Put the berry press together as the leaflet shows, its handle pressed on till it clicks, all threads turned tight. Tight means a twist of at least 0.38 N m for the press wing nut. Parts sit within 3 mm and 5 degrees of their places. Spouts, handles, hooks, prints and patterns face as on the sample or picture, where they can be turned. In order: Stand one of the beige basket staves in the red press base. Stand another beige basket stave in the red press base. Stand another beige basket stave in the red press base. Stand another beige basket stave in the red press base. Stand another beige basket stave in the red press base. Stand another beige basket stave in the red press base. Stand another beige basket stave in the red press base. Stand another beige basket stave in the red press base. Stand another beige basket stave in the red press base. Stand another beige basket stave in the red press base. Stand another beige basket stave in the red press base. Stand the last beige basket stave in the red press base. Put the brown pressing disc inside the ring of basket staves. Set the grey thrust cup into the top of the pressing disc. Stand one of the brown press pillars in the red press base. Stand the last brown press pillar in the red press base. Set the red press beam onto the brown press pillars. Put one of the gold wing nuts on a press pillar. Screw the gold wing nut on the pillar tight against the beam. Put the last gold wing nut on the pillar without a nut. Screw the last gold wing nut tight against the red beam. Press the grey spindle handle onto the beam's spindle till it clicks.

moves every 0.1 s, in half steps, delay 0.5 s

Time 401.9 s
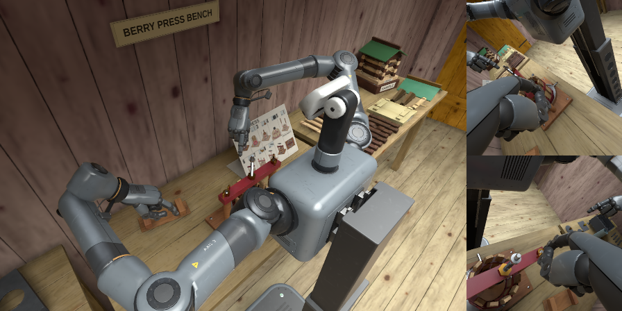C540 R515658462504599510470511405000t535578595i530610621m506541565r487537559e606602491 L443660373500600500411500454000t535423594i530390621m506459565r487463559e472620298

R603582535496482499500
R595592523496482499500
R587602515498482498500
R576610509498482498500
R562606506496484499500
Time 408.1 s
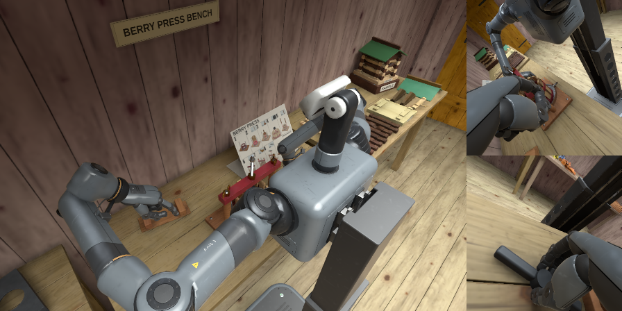C540 R575755484500600499524499403023t517526624i525565625m506565624r487541566e619639496 L443660373500600500411500454000t535423594i530390621m506459565r487463559e472620298

Rt503522493i499488496r500500497
R500482500t503523493r500500497
R500456500i499488496e513468495 Le500500500
R500420500t504525492i499487496m500489496r500501498
R500386500t504527491i499486495m500488495
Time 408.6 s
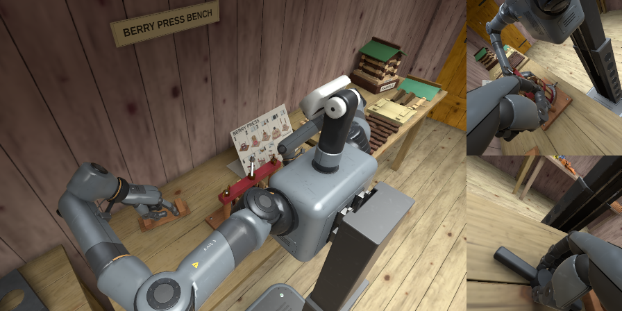C540 R575756484500600499524499403020t516527623i525564625m506564624r487541561e619639496 L443660373500600500411500454000t535423594i530390621m506459565r487463559e472620298

R500372500t504528490i499485495m500487495r500501499
R500370498r500501499
R500370500r500501499
R500370502m500487494
R498372500500496498500
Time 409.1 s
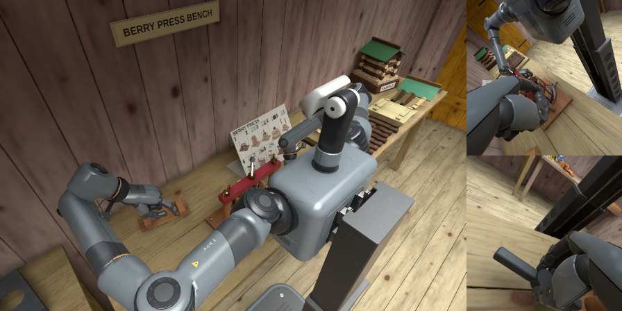C540 R575740485499600499524500403020t516527623i525564625m506564624r487541558e625630493 L443660373500600500411500454000t535423594i530390621m506459565r487463559e472620298

R495372497500490498500
R489372493498486498500
R482374488498486500500
R473376482498486500500
R464380478498484500500
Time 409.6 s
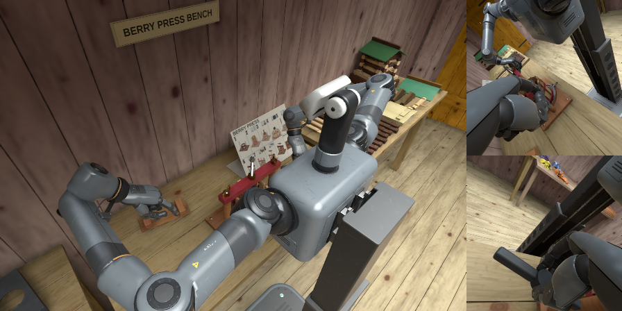C540 R575705484499600500525500403020t516528623i525564625m506564624r486543557e639617482 L443660373500600500411500454000t535423594i530390621m506459565r487463559e472620298

R452386469498484500500e463474518
R437394459500486500500e445466525
R425406451500486498500
R416422443498484500500
R410438437498484500500
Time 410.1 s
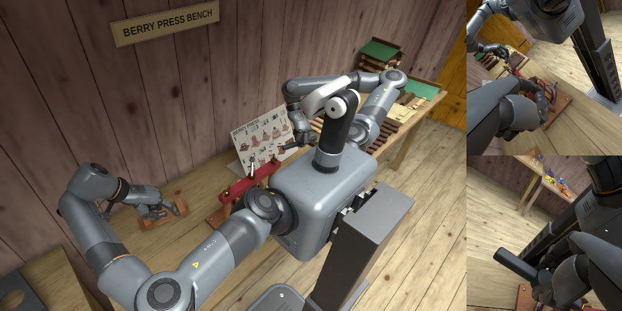C540 R570671481500600500538500408020t516528623i525564625m506564624r486543557e639611480 L443660373500600500411500454000t535423594i530390621m506459565r487463559e472620298

R402450433500486500500e392464523
R399464430500486502500e384466513
R397478428498486502500e380472504
R401500429498486502500e382484498
R408524436500486502500e389496494
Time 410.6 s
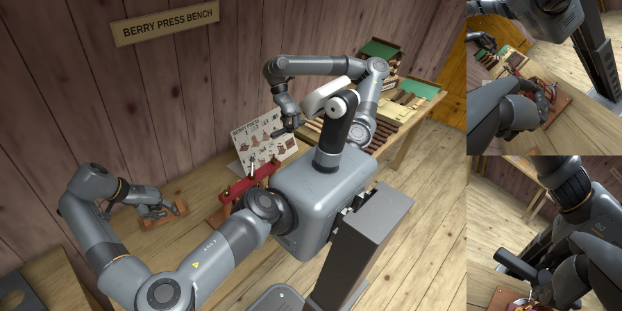C540 R550648467501600500552500414020t516528623i525564625m506564624r486543557e619602488 L443660373500600500411500454000t535423594i530390621m506459565r487463559e472621298

R436548457500490502500e421508497
R473566484e464520506
R500564500e493522511
R507550506e500518510
R505530503e501512506
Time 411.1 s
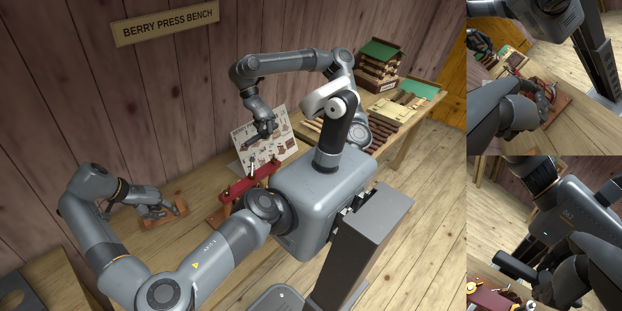C540 R523645449502600500563499422019t517528623i525563625m506564624r486543556e587596489 L443660372500600500411500454000t535423594i530390621m506459565r487463559e472621298

R500512500e502504502
hold
hold
hold
R502500500500506500500
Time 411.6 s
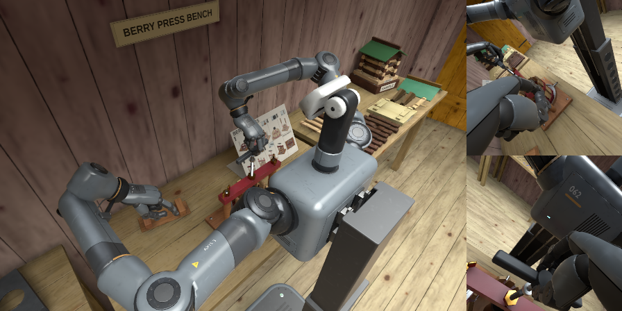C540 R520659447501600500564499423019t517528623i525563625m506564624r486543557e582601490 L443660373500600500411500454000t535423594i530390621m506459565r487463559e472620298

R502504502498514500500
R502508502498514500500
R500510500
R500510498
R500508498
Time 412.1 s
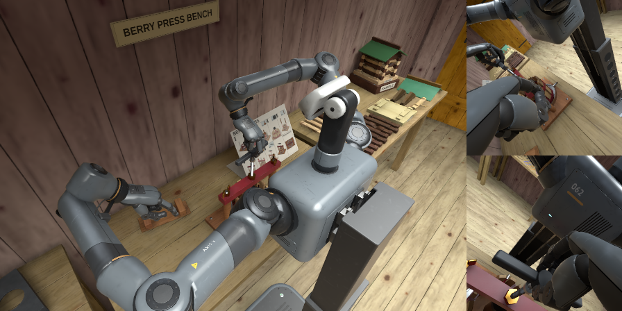C540 R519660446501600500563500422019t517528623i525563625m506564624r486543556e582601490 L443660373500600500411500454000t535423594i530390621m506459565r487463559e472620298

R500508500
R500510500
R500510498
R500508498
R500506500
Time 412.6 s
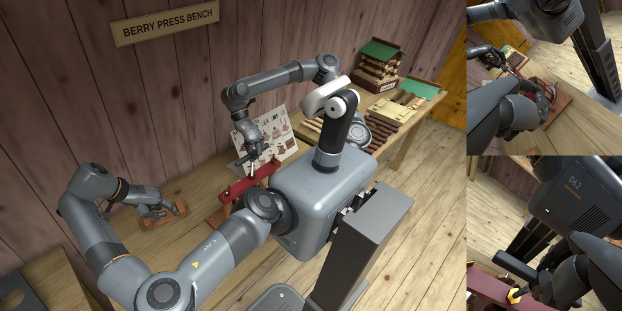C540 R520662447501600499558499418019t517528623i525563625m506564624r486543556e583602491 L443660373500600500411500454000t535423594i530390621m506459565r487463559e472620298

hold
hold
hold
R500506500t504531488i499485495m500484493
R500510498t504535485i499483494m500482492e498498498
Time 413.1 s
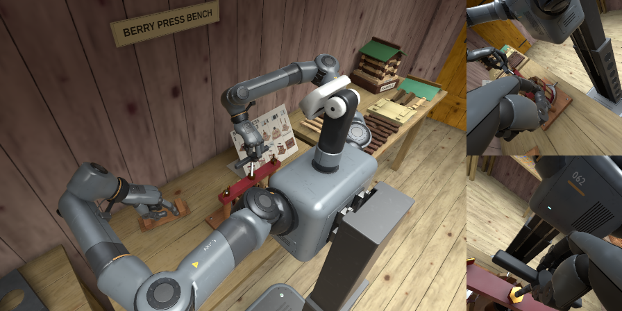C540 R520665447501600499558499418019t517528623i525563625m506564624r486543556e583603492 L443660373500600500411500454000t535423594i530390621m506459565r487463559e472620298

R500514498t504536484i499482493m500482491e497496497
R500518500e496504501
hold
Rm500484493
hold
hold
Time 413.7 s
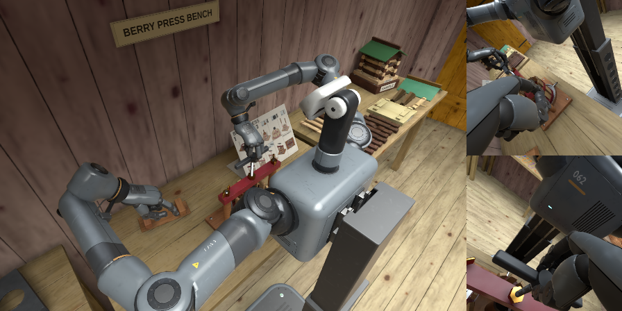C540 R520666447501600499558499418018t517528623i525562624m506564624r486543556e583603491 L443660373500600500411500454000t535423594i530390621m506459565r487463559e472621298

R498508500
R500500500
R500494500
R498488498
R498488498
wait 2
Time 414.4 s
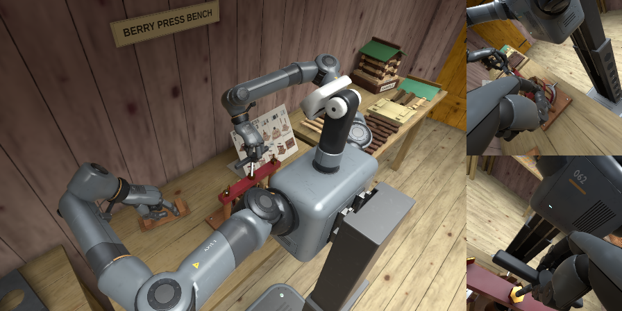C540 R520666447501600499558499418018t517528623i525562624m506564624r486543556e583603492 L443660372500600500411500454000t535423594i530390621m506459565r487463559e472621298

Ri498481492m500482491
R500498498
hold
hold
hold
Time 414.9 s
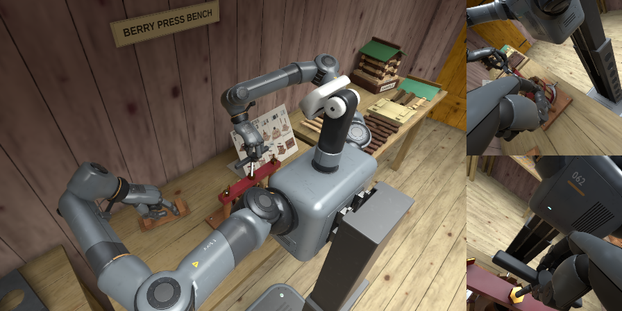C540 R520665447501600499558498418018t517528623i525562625m506564624r486543556e583603492 L443660373500600500411500454000t535423594i530390621m506459565r487463559e472621298

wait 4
Rt504534485i499483493m500483492
R500500498t502517495i499492497m500492497
Rt500499500i500500501m500499500
Ri500501500m500501500
R500500500t500499500i500501500m500502500
Rt500499500i500502500m500502500
Rt500498500i500503500m500503500
Rt500492500i501510500m500509500r500499504
Rt500493500r500499505
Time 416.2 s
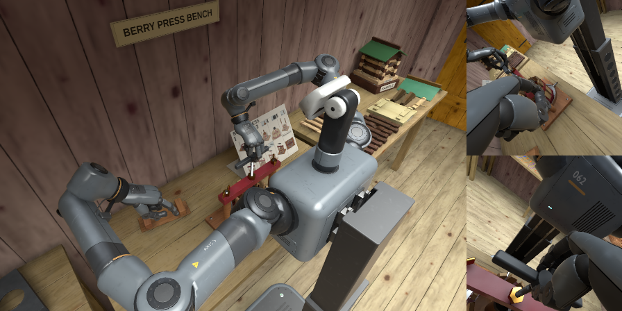C540 R520665447501600499558499418021t517526624i525563625m506565624r486543556e583603492 L443660373500600500411500454000t535423594i530390621m506459565r487463559e472620298

Rt500496500m500505500r500499505
Rr500499505
Rr500499505
hold
hold
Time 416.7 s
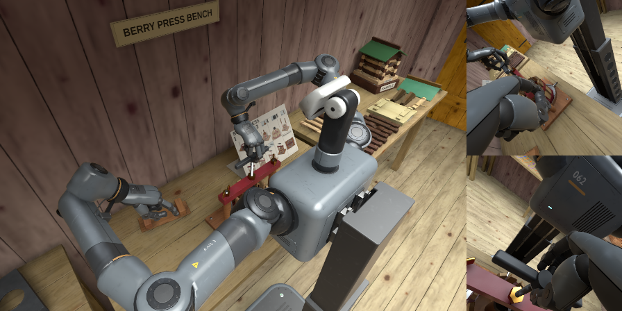C540 R520665447501600499558499418037t517519624i526573625m506574624r487542560e583603492 L443660373500600500411500454000t535423594i530390621m506459565r487463559e472620298

R500476500r500500501
R503452503500502500500
R512444519500508500500
R525448543500516500500e552482497
R540454570500526500500e574488498
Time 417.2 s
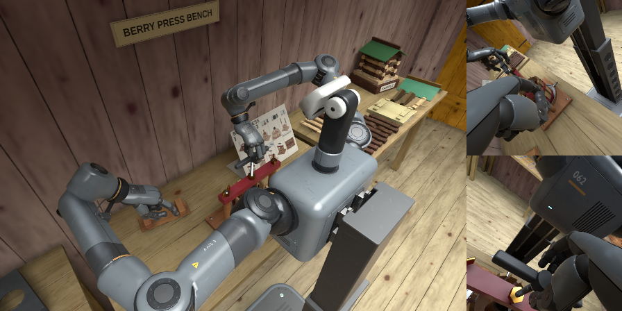C540 R520665447501600499558499418040t517518624i526575625m506575625r487540566e583603492 L443660373500600500411500454000t535423594i530390621m506459565r487463559e472620298

R550460587500532500500e588498499
R552468589500532498500e582506498
R549474585500530498500e571508495
R538482570500524498500e555506494
R528488551500518500500
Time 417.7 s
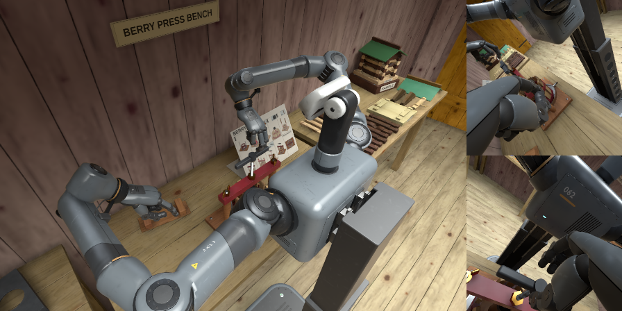C540 R524652455500600499548499412040t517518624i526575625m506575625r487540567e594600491 L443660372501600500411501454000t535423594i530390621m506459565r487463559e472621298

R519498535502512500500
R513504523502506498500
R508506512500502498500
hold
hold
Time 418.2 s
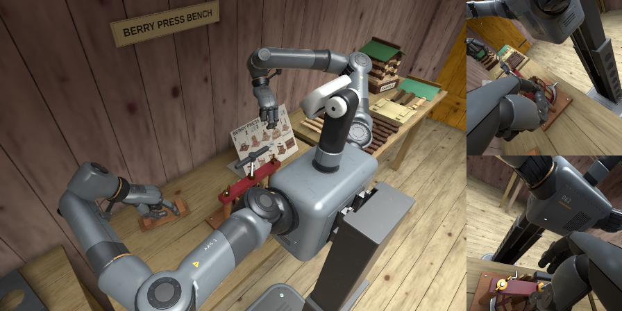C540 R536646475500600498524498403040t517518624i526575625m506575625r487540567e612601490 L443660373500600500411500454000t535423594i530390621m506459565r487463559e472620298

hold
hold
hold
Lt500502503
Lt499516516i500501501m500502512r500502505
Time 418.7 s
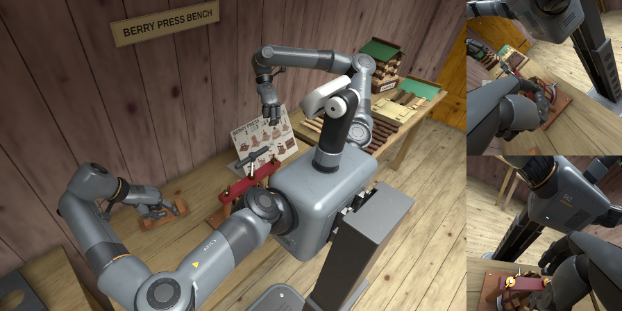C540 R538647479501600499521499402040t517518624i526575625m506575625r487540567e614602490 L443660373500600500411500454000t535423594i530390621m506459565r487463559e472620298

Lt493545530i500503502m500490539r501501527
Lt488570526i500504502m500458555r499478554
Lt485569512m500435543r496443554
Lt488547499i500502501m500446518r495432531
Lt493524495r496459507
Lm500490499r498482498
